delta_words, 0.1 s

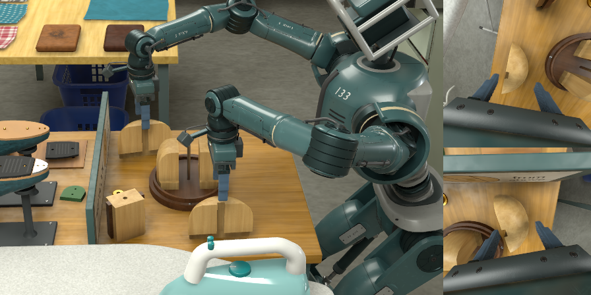R -184 931 1728, 0 100 0, -28 0 96, 75. L 22 905 1372, 0 100 0, -14 0 99, 75. Base. Camera 1039, 1 51 86, 100 -3 0

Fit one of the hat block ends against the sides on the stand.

R down 34 L right 0 B500500500
